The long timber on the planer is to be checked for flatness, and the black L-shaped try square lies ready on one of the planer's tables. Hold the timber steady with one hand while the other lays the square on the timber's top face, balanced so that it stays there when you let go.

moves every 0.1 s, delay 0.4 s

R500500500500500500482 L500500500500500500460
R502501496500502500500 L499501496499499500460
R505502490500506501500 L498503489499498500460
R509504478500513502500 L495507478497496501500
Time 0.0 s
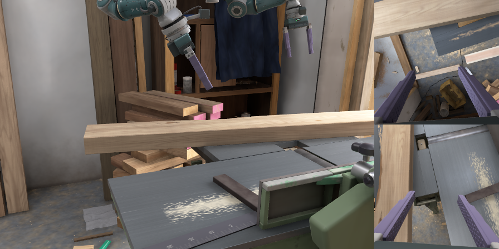C517 R516536478550586511507509401080e449483513 L617529598518597486402516487080e557480630

R514507467500520503500 L493510467496494502460
R518509457499526504500 L491513457494492502460
R520510453499529505500 L491514451494491502460
R520510450499531506500 L489515448493490502460
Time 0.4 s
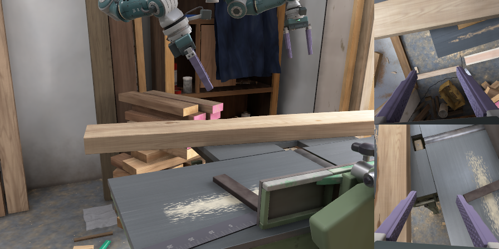C517 R517537476549586509502509400070e450483513 L616530595518597485402516486069e557481629

R520510449499531505500e552515489 L489515446493490502462
R519510449499531505500e563512493 L488516446493490502500
R519510451499531505500e570506494 L489516447493490502500
R518510453499531506500e568497489 L489515449493491502500
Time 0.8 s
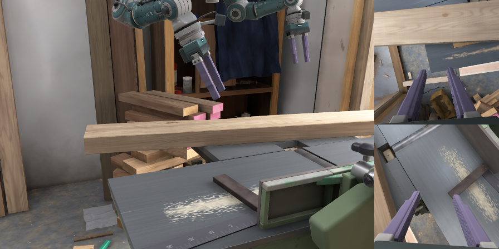C517 R524541459545589492467508406062e461489508 L613535578517597480404511474033e556485620

R516509456499529506500e561490485 L491513454494492502500
R513508465500523505500e550486484 L492510463495493502500
R510505475499516503500e536487488 L494507473496495501500
R506503487499509502500e521491494 L497504485498497500500
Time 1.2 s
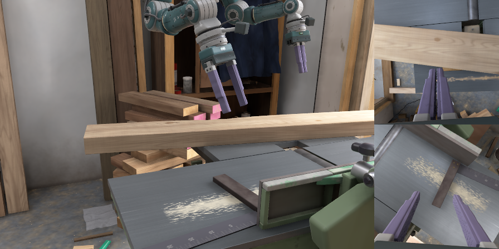C517 R531545439532592476431505427062e483493503 L608542557517595473408505460000e553488607

hold
L500500499
R499500500500501500500
hold
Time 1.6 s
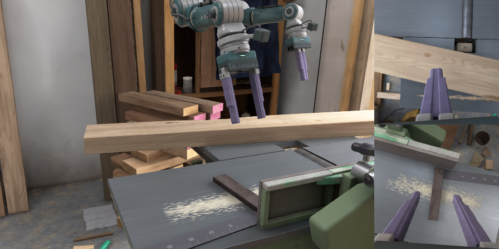C517 R536547426519593469413501450062e503489497 L605545543517593469412500452000e551488597

R500500500
R500501500 L500501500
R500505500e500504500 L500505500e501504502
R500511500e500511500 L500512500e501511502
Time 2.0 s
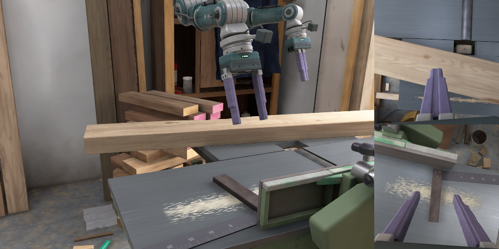C517 R536547425518593468412500452062e506488496 L605545543518593469412500452000e551488596

R500519500e500519500 L500519500e501519501
R500525500e499523500 L500525500e500523500
R500529500e499524499 L500528500e500524499
R500528500e500523500 L500528500e499523499
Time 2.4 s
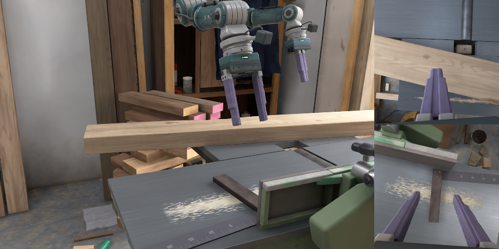C517 R536549425518593468412500452062e506488496 L605547543518593469412500452000e551488596

R500525500e500523500 L500525500e500523500
R500522500e500523500 L500522500e500523500
R500522500e500523500 L500522500e500523500
R500523500e500523500 L500523500e500523500
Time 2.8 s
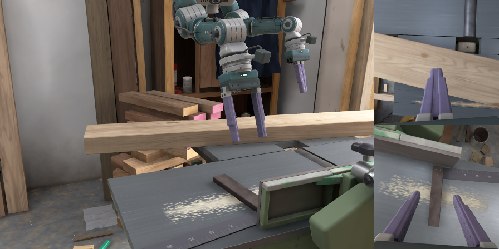C517 R536559425518593468412500452062e505496496 L605557543518593469412500452000e551496596

R500522500e500523500 L500522500e500523500
R500522500e500523500 L500522500e500523500
R500520500e500523501 L500520500e500523501
R500515500e501521501 L500515500e500521501
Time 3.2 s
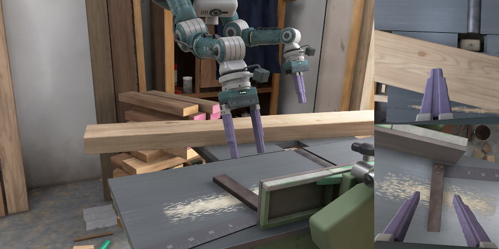C517 R536568425518593468412500452062e505505496 L605566543518593469412500452000e551506596

Re500513501
hold
R500500500
hold
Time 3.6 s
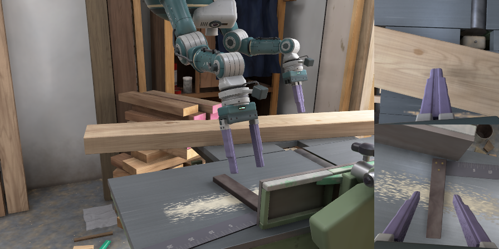C517 R536577425518593468412500452062e505514496 L605575543518593469412500452000e551515596

hold
hold
L500502500
L500506500
L500508500
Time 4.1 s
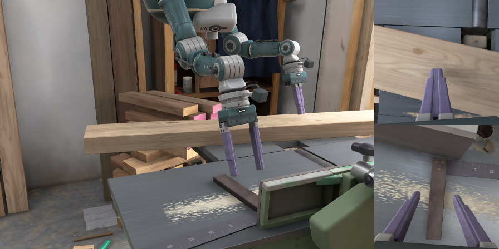C517 R536577425518593468412500452062e506517496 L605575543518593469412500452000e551518596

L500509500
L500508500
L499507500
L499506500
hold
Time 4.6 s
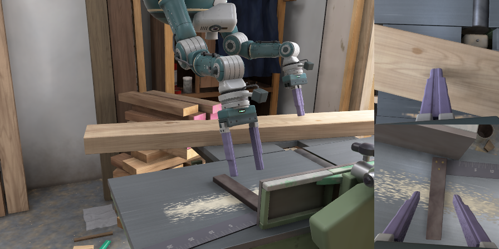C517 R536577425518593468412500452062e505517496 L605577543518593469412500452000e551518596

L499505500
L499504500
hold
hold
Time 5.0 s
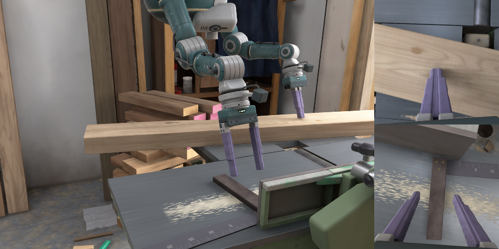C517 R536578426518593468412500452062e505517496 L605579543518593468412500452000e551518596

R500504499
R501510498e504497498 L499503500
R502519495e507495494
R503525494500499500500e508492490 L499504500
R502524495e507492489
R502518496e506492490
R501513497e504494492
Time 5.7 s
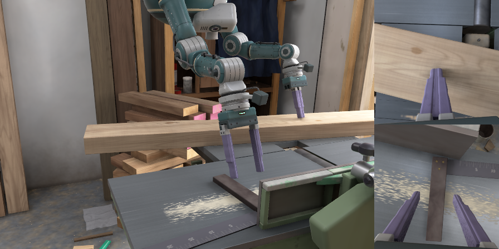C517 R536579425517593468412500452062e506517496 L605579543518593469412500452000e551518596

R501509498500500500487e503496494
R500506498e502496496
R500505498e502496496
Re501497498
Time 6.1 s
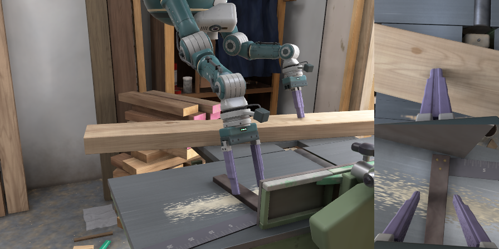C517 R537588423518593468413500451062e509514491 L605579543518593469412500452000e551518596

R500501500
hold
R500500500500500500460
R499500500500500500460
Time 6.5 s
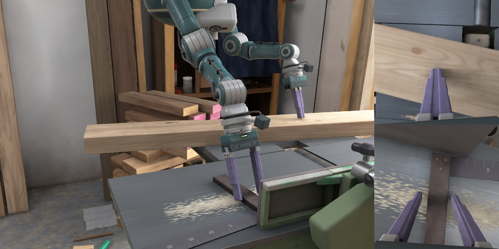C517 R538591422518593468413500451050e510512489 L605579543518593469412500452000e551518596

R500500500500500500460
hold
hold
hold
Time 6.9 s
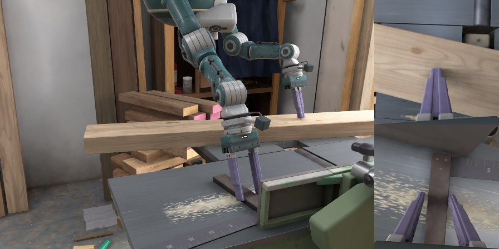C517 R538592422518593468413500451040e510512489 L605579543518593469412500452000e551518596

hold
Re507496501
Re512493501
Re513492500
Re512492499
Re511491498
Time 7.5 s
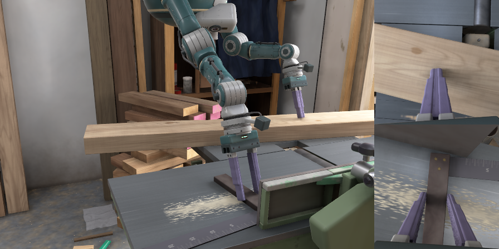C517 R538592422518593468413500451038e510512489 L605579543518593469412500452000e551518596

Re511490497
Re510490497
Re509490496
Re508489495
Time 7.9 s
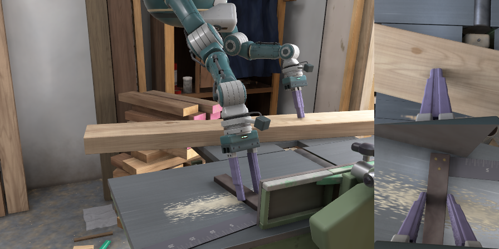C517 R538592422518593468413500451038e514509489 L605579543518593469412500452000e551518596

R499500500e507489494
R499500501e507490495
R498499504e508493501
R496495507
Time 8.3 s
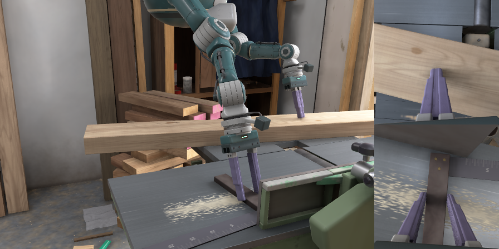C517 R538592422518593468413500451038e518505487 L605579543518593469412500452000e551518596

R495489509
R494481508
R492471510
R489466513499498501500
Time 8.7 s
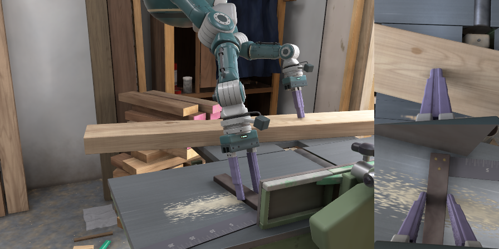C517 R538592424518593468413500451038e521502486 L605579542518593468412500452000e551518596

R482465519499495501500
R474470525499493501500
R465479532499490501500
R460487536499488501500
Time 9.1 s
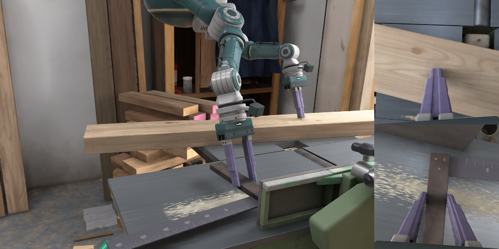C517 R535584428519593469413501451038e528498492 L605579542518593468412500452000e551518596

R456491539500487501500e496512515
R456492539500487501500e493514511
R455493540500486501500
R456494540500485501500
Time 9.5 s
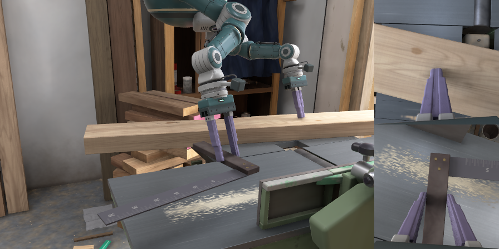C517 R525574439522593470419501441038e535495501 L605579542518593468412500452000e551518596

R460494540500481501500
R468495538499477501500
R479497532499475501500
R488499526500474500500
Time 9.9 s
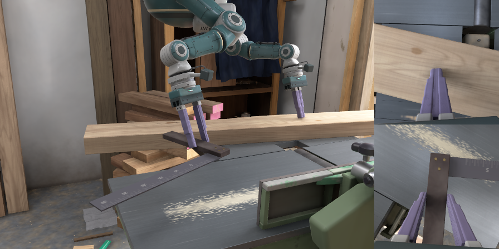C517 R508571456527593475432501427038e532501507 L605579542518593468412500452000e551518596

R493499521500473500500e487510503
R494499521499473500500e494504498
R495499520499474501500e498501497
R495499521500474501500e499501498
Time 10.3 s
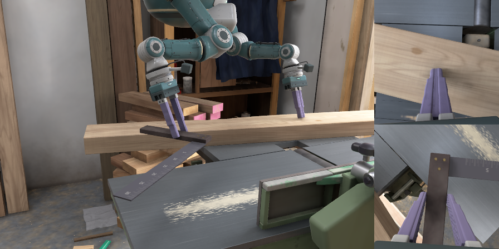C517 R498570470534593485458500409038e524510511 L605579542518593468412500452000e551518596

R495499521500474500500e499500498
R495499521499474499500e503497495
R495499521499474500500e505495494
R495499520499474500500e506496496
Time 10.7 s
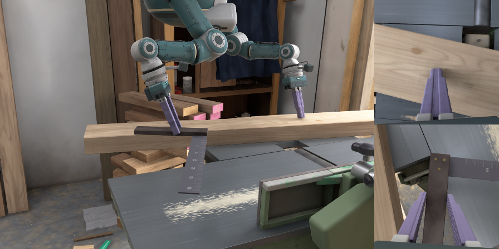C517 R496570479536593498494501400038e520513511 L605579542518593468412500452000e551518596

R494499520499473500500e505497500
R494499520499474499500e504497502
R494498520500474500500e505496504
R494498520500474500500e507495505
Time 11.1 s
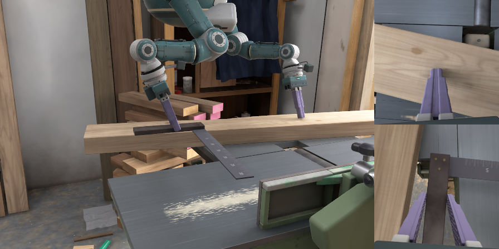C517 R494570487535593512531501405038e520513509 L605579542518593468412500452000e551518596

R494499520500473499500e508495506
R493499520499474499500e508494506
R493499519499475499500e509493507
R495498514500482499500e507494506
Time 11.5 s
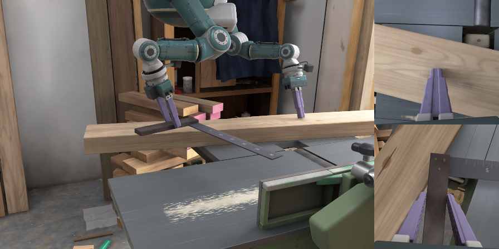C517 R492570496528593524563501423038e522511510 L605579542518593468412500452000e551518596

R498499507500491499500e503497503
hold
hold
hold
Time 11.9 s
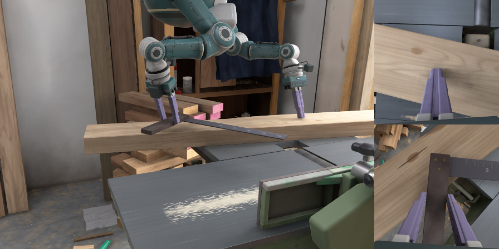C517 R489570504518593532587500450038e526509513 L605579542518593468412500452000e551518596

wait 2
Re502497493
Re506493484
R500498499e509488477
R500498499e509487475
R500498500500499499500e506490482
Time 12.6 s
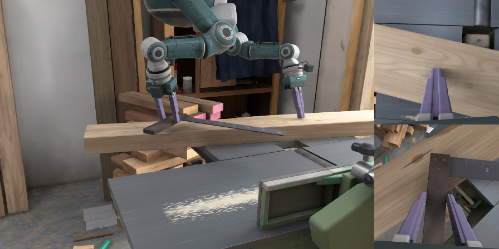C517 R489570505516593532589500454038e526508514 L605579542518593468412500452000e551518596

R500498501500498499500e503495493
R498498504500494499500e501499503
R497499506500491499500e501501508
R497499509500487499500e503499509
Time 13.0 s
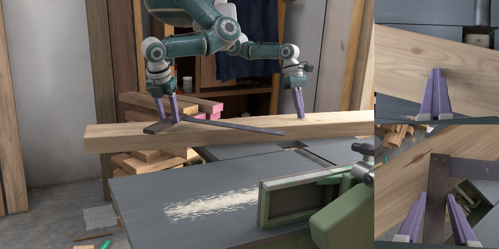C517 R489570505516593532589500454038e529504507 L605579542518593468412500452000e551518596

R496499511500485499500e505496507
R496499513500483498500e507494507
R495499513500482499500e507492507
R495498513500482499500e508491507
